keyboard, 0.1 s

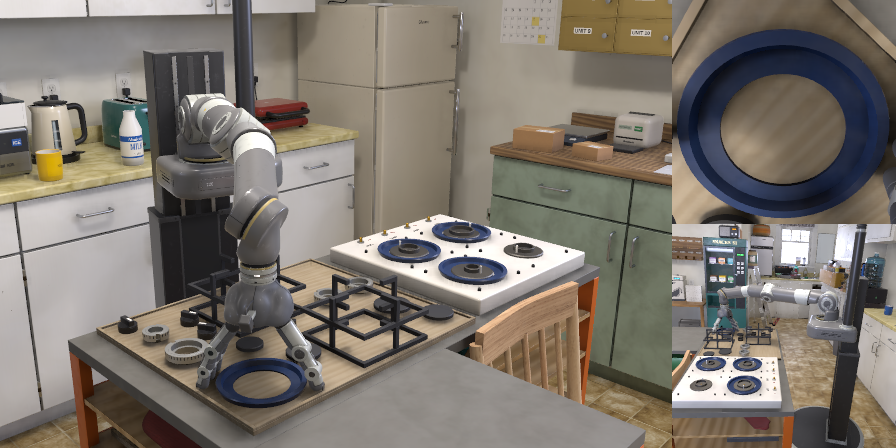R -126 616 1121, 0 100 0, -98 0 18, 152, tips 0 -96 174, 30 94 176, 0 94 176, -30 94 176. Base. Camera 645, 0 30 96, 100 0 0

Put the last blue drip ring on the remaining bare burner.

> thumb 0 6 1 index 0 -6 1 middle 0 -6 1 ring 0 -7 1
